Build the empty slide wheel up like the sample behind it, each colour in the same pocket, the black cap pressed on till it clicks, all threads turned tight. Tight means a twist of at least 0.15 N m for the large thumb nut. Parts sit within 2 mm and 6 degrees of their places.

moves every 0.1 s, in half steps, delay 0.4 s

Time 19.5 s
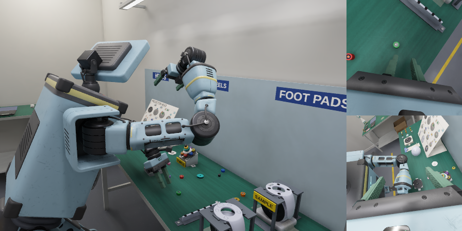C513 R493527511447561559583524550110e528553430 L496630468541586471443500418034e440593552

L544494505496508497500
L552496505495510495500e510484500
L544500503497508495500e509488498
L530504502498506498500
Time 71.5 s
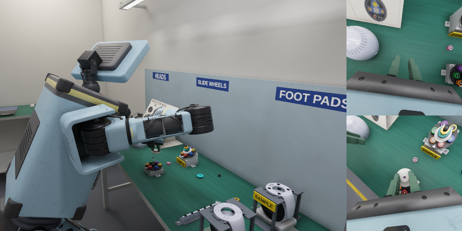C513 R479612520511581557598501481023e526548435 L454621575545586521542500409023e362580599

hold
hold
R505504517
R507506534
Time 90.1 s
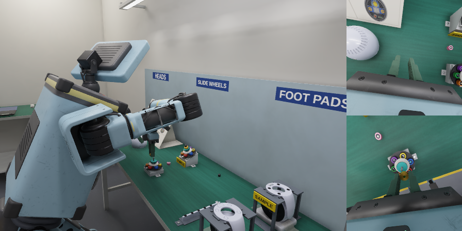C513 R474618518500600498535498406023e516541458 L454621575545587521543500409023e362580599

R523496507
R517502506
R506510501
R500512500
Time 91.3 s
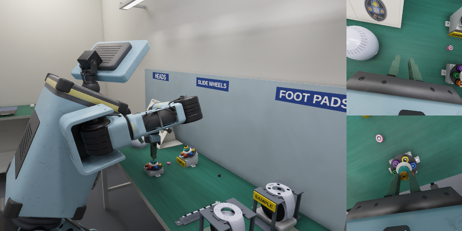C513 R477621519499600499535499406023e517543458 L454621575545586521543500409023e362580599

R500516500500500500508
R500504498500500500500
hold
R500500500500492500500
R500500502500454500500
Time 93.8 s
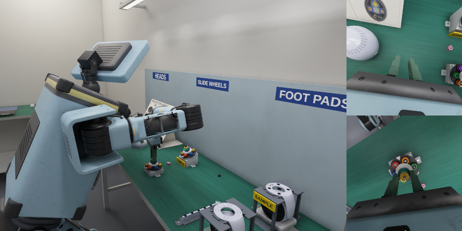C513 R477624519499600500449500586031e518550457 L454621575545586521543500409023e362580599

R500500500500396500500
R500500500500414500500
R500500500500438500500
R500500500500468500500
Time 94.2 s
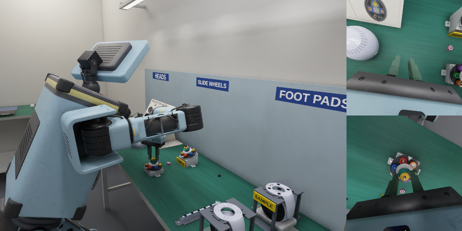C513 R477624519499600499403499522031e519551457 L454621575545586521543500409023e362580599

R500500500
hold
R500500500500500500469
hold
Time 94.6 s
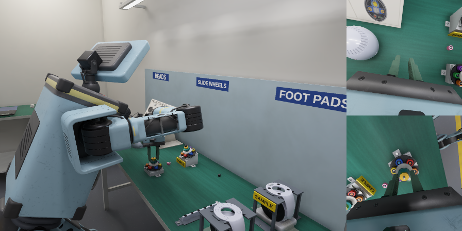C513 R477624519499600499406499466031e519552457 L454621575545586521543500409023e362580599

hold
hold
hold
hold
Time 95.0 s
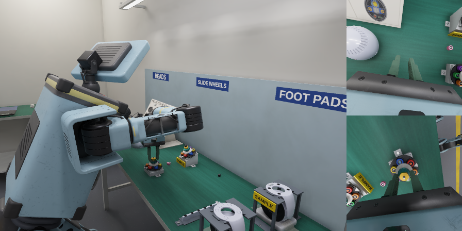C513 R477624519499600499407499464023e519552457 L454621575545586521543500409023e362580599

R500500500500546500500
R500500500500592500500e497492504
R500500500500608500500
R500500500500610500500
R500500498500610500500
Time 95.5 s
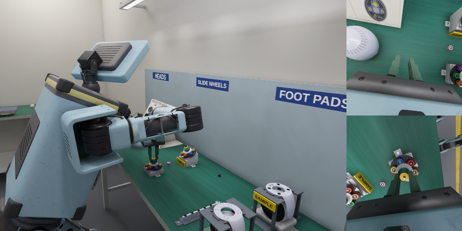C513 R477624519499600499403499478023e519552457 L454621575545586521543500409023e362580599

R500500498500608500500e497494504
R502500498500608500500
R502500498498610500500
R502500498498610500500
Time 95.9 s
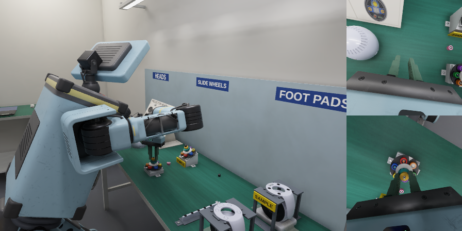C513 R477624519499600500418499557023e519551457 L454621575545586521543500409023e362580599

R500500498498610500500e497492504
R500500498500610498500
R500502498500610498500
R502502498498608500500e497492504
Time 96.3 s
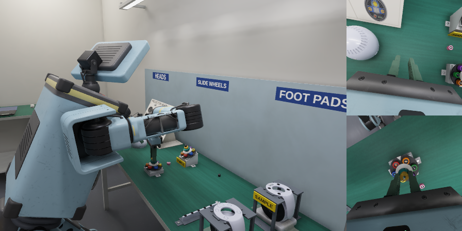C513 R477624519499600500486500599023e518550457 L454621575545586521543500409023e362580599

R500502498498610502500
R500502498500610500500
R500502498500610500500
R500502498500608500500e498492502
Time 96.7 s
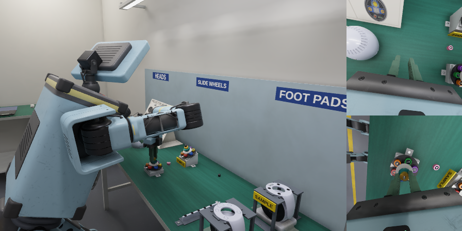C513 R477624519499600500564501577022e518549457 L454621575545586521543500409023e362580599

R500502498498608500500
R500502498498610500500
R500502498500610500500e497492504
R500502498500610500500
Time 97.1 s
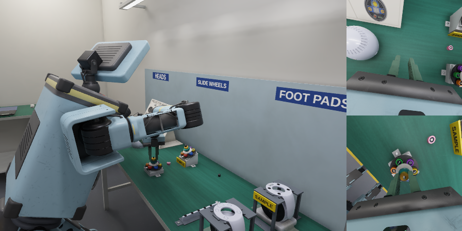C513 R477624519499600500600501504022e518548457 L454621575545586521543500409023e362580599

R500500498498608500500
R500500498498608500500
R500500498500610500500e495488505
R500500498500610500500
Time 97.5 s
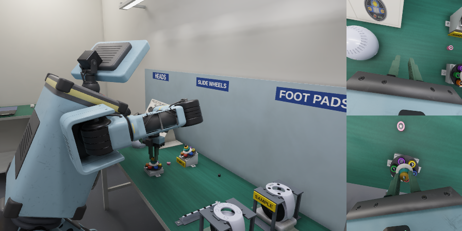C513 R477624519499600500570501429022e518546457 L454621575545587521542500409023e362580599

R498500498498604500500
R500500498498586500500
R500500498500562500510
R500500498500534500508
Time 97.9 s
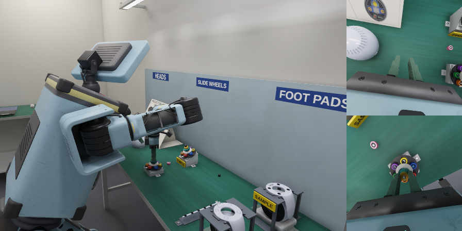C513 R477624519499600500495500400022e517544458 L454621575545586521543500409023e362580599

hold
hold
R500500502500492500500
R500500502500454500500
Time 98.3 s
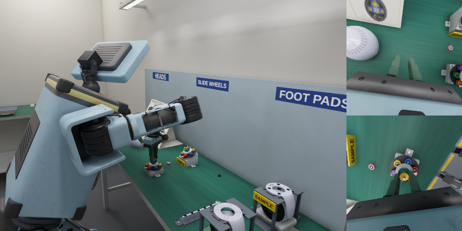C513 R477624518499600500449499414030e517544458 L454621575545586521542500409023e362580599

R500500500500412500500e500502500
R500500500500394500500
R500500500500392500500
R500502500500392500500
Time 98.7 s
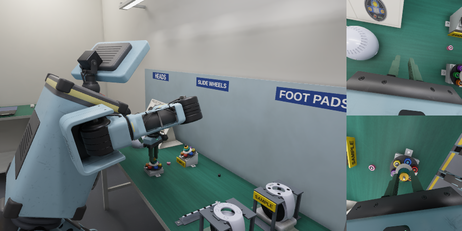C513 R477624519499600499462499408030e517544458 L454621575545586521543500409023e362580599

R500500500500390500500
R500500500500390500500
R500500500500390500500e500500500
R498500500500392500500
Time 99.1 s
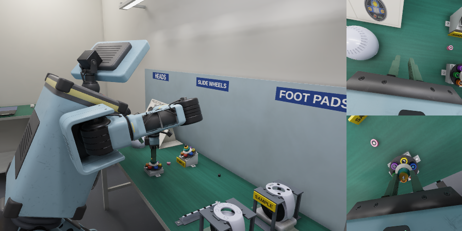C513 R477624519499600500541500409030e517546458 L454621575545587521543500409023e362580599

R498500500500392500500
R500500500500390500500
R500500500500390500500
R500500500500392500500
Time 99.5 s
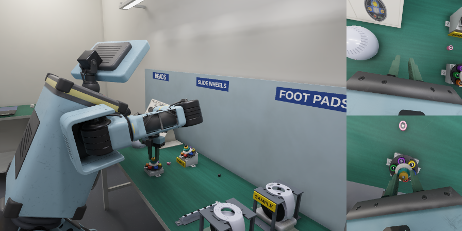C513 R477624519499600499595500469030e518547457 L454621575545586521543500409023e362580599

R500500500500390500500
R500500500500390500500e500500500
R500500500500392500500
R500500500500390500500
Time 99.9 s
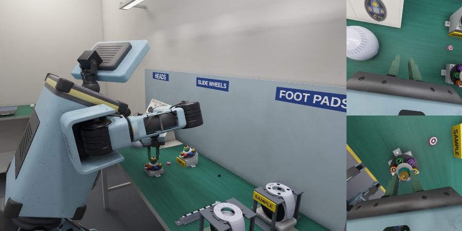C513 R477624519499600499587501549030e518549457 L454621575545586521542500409023e362580599

R500500500500390500500
R500500500500392500500
R500500500500392500500
R500500500500390500500e500498500
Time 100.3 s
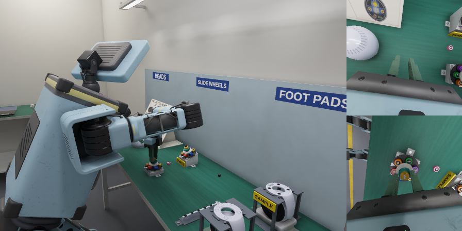C513 R477624519499600500522501598030e518549457 L454621575545586521543500409023e362580599

R500500500500390500500
R500500500498390500500
R500500500498392500500
R500500500500392500500
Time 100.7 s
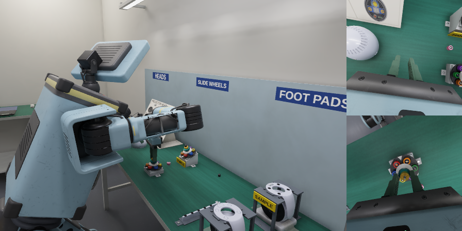C513 R477624519499600500443500582030e518550457 L454621575545586521543500409023e362580599

R500500500502396500500
R500500500500414500500e500496500
R500500500500438500500
R500500502500466500500
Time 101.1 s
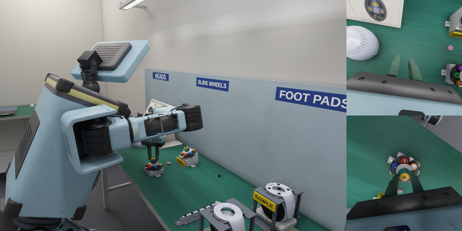C513 R477624519499600499401499513030e519552457 L454621575545586521543500409023e362580599

hold
hold
R500500500500500500469
hold
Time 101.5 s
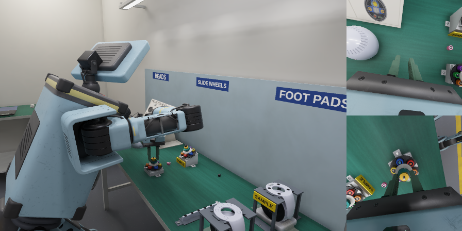C513 R477624519499600499406499465030e519551457 L454621575545586521543500409023e362580599

hold
hold
hold
hold
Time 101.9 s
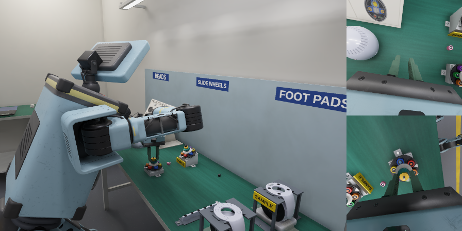C513 R477624519499600499407499464023e518551457 L454621575545586521543500409023e362580599

R500500500500546500500
R500500500500594500500
R500500500500608500500e500492498
R500500500500608500500
R500500500500610500500
R502500498500610500500
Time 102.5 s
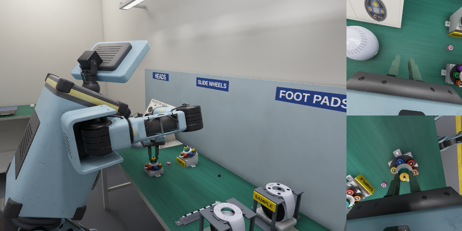C513 R477624519499600499401499488023e519552457 L454621575545586521543500409023e362580599

R502500498500608500500e497494504
R502500498498608498500
R502500498498610498500
R502500498500610500500
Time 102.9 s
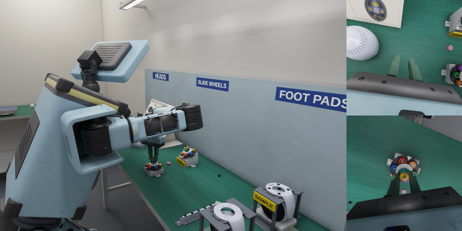C513 R477624519499600500424499565023e519551456 L454621575545586521543500409023e362580599

R502500498500610500500e497492504
R500500498498610500500
R500502498498610500500
R500502498500610500500
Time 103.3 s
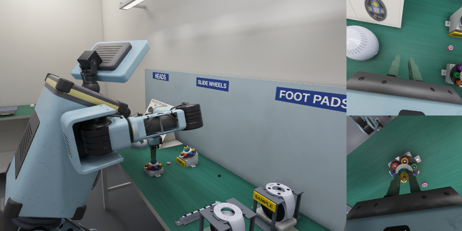C513 R477624519499600500497500600023e518550457 L454621575545586521543500409023e362580599

R500500498500608500500e498490502
R500500498500608500500
R500502498498610500500
R500502498498610500500
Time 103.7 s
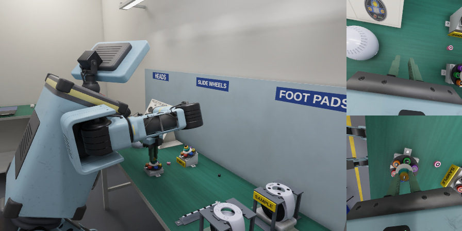C513 R477624519499600500572501569023e518549457 L454621575545586521542500409023e362580599

R500502498500610500500e498488502
R500502498500610500500
R500502498498608500500
R500500498498608500500
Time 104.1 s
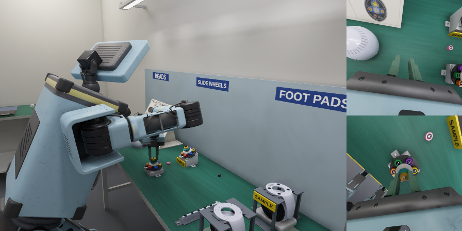C513 R477624519499600499600501493023e518548457 L454621575545586521543500409023e362580599

R500500498500610500500
R500500498500610500500e498488502
R500500498498610500500
R500500498498606500500
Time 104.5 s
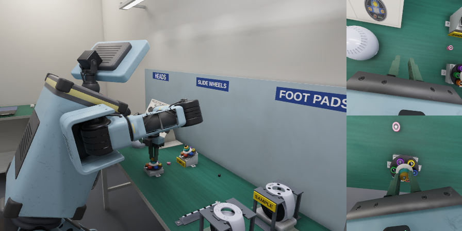C513 R477624519499600499563500422023e517546458 L454621575545586521543500409023e362580599

R500500498500586500500
R500500498500562500510
R500500500498534500508
hold
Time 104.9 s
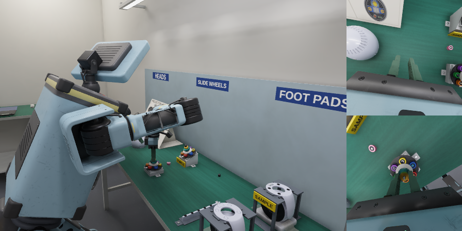C513 R477624519499600500484499401023e517545458 L454621575545586521542500409023e362580599

R500500500
R500500500500492500500e500494498
R500500500500454500500e500494498
R500500500500412500500
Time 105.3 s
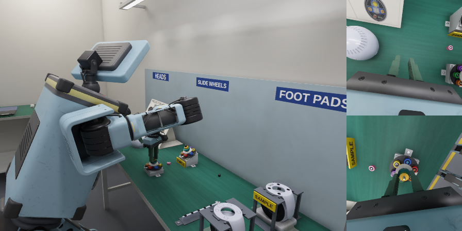C513 R477624519499600499448499415031e517544458 L454621575545586521542500409023e362580599

R500500500500394500500
R500500500500390500500
R500500500500390500500
R500500500500390500500
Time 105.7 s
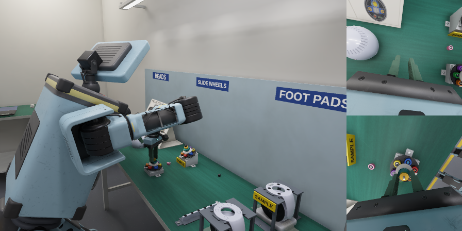C513 R477624519499600499470499405031e517544458 L454621575545586521543500409023e362580599

R500500500500390500500e500502500
R500500500500392500500
R500500500500392500500
R500502500500390500500
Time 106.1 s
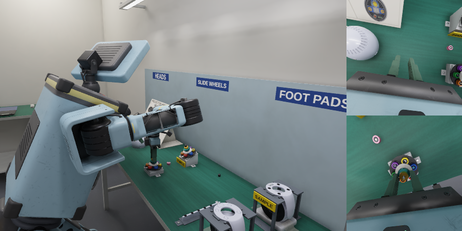C513 R477624519499600499550500413031e518547458 L454621575545586521543500409023e362580599

R500500500500390500500
R500500500500392500500
R500500500500392500500e500500500
R500500500500390500500
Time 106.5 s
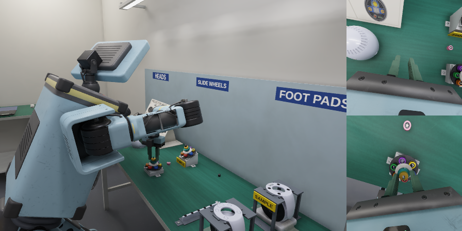C513 R477624519499600499598500479031e518548457 L454621575545587521543500409023e362580599

R500500500500390500500
R500500500500392500500
R500500500500390500500
R498500500500390500500
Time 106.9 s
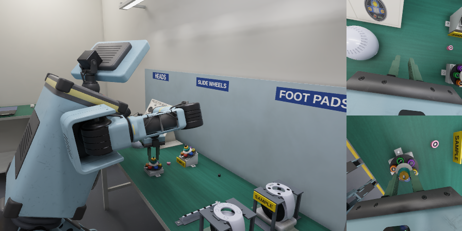C513 R477624519499600500582501558031e518549457 L454621575545586521543500409023e362580599

R500500500500392500500e500498500
R500500500498390500500
R500500500498390500500
R500500500500390500500
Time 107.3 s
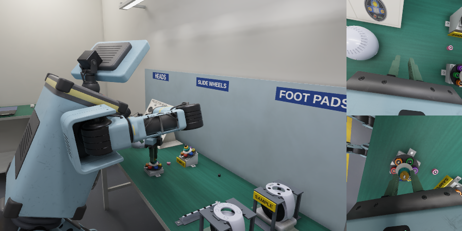C513 R477624519499600500512500599031e518550457 L454621575545586521542500409023e362580599

R500500500500392500500
R500500500500392500500
R500500500500390500500e500498500
R500500500500394500500
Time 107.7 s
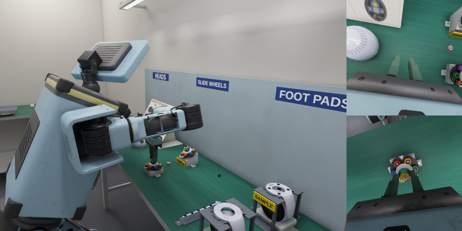C513 R477624519499600499435500576031e518551457 L454621575545586521542500409023e362580599

R500500500500416500500
R500500500500440500500
R500500500500468500500
R500500500500490500500
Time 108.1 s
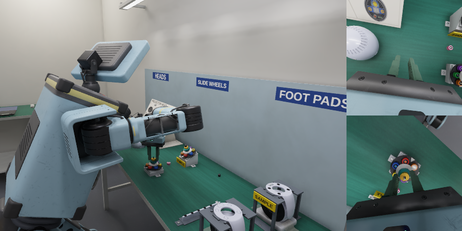C513 R477624519499600499400499503031e519551457 L454621575545586521543500409023e362580599

hold
R500500500500500500469
hold
hold
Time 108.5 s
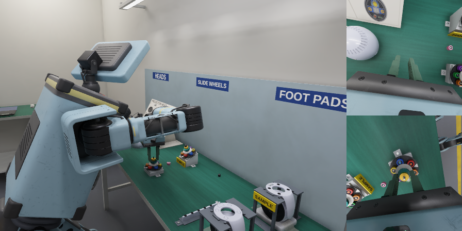C513 R477624518499600499406499465031e519552456 L454621575545586521543500409023e362580599

hold
hold
hold
R500500500500546500500
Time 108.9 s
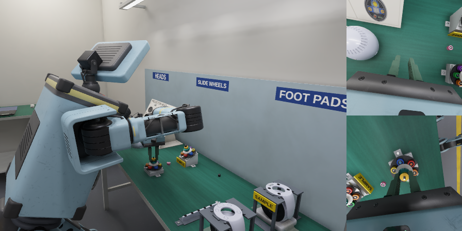C513 R477624519499600499406499465022e519552456 L454621575545586521543500409023e362580599

R500500500500594500500e497494504
R500500500500608500500
R500500500500608500500
R502500500500610500500
R502500500500610500500e497494504
R502500500500610500500
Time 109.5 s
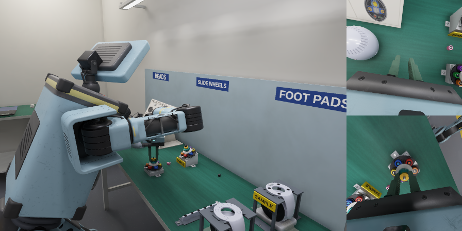C513 R477624519499600499400499509022e518551457 L454621575545586521543500409023e362580599

R502500500500610498500
R502500498500610498500e497492504
R502500498500610500500
R502500498498610500500
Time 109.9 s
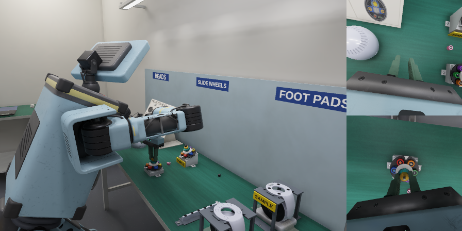C513 R477624519499600500440500580022e518551457 L454621575545586521543500409023e362580599

R502502498498610500500e497492504
R502502498500608500500
R503502496500608500500
R503502496498610500500
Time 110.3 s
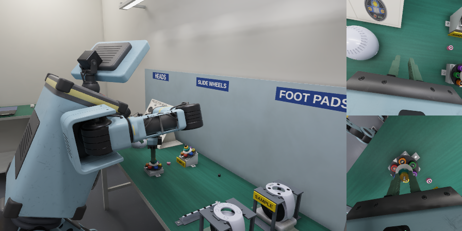C513 R477624519499600500519500598022e518550457 L454621575545586521543500409023e362580599

R501502496498610500500e497492504
R500502498498610500500
R500502498498610500500
R501502496498608500500
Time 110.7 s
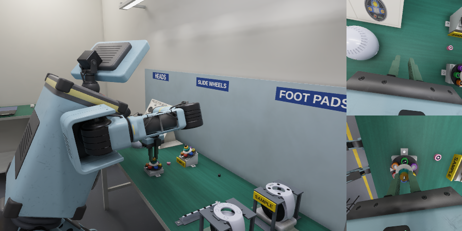C513 R477624519499600500585501553022e518549457 L454621575545586521543500409023e362580599

R501502496500608500500e498490502
R500502498500610500500
R498502498498610500500
R498502498498608500500
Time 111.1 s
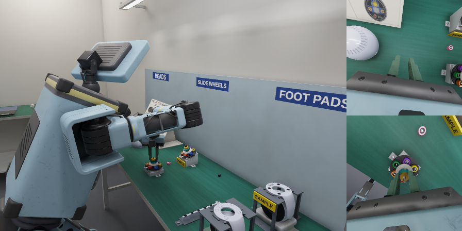C513 R477624519499600500596501472022e518548457 L454621575545586521542500409023e362580599

R498502498498608500500e498488502
R498500498500610500500
R500500498500606500500
R500500498498586500500
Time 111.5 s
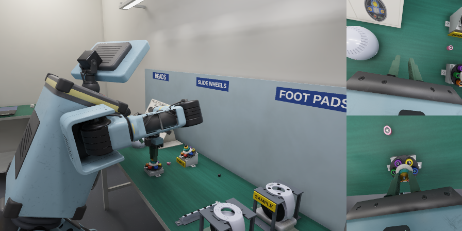C513 R477624519499600500544500410022e518547457 L454621575545586521542500409023e362580599

R500500500498562500510
R500500500500534500508e498490502
R500500500
hold
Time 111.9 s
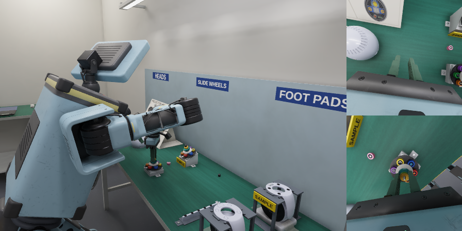C513 R477624519499600500467500406022e517545458 L454621575545586521543500409023e362580599

R500500500498492500500
R500500500500454500500
R500500500500412500500
R500500500500394500500
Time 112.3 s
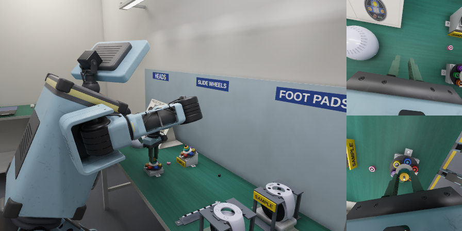C513 R477624519499600500447500415030e517544458 L454621575545586521542500409023e362580599

R500500500500392500500
R500500500500390500500
R500500500500390500500
R500500500500392500500e500502500
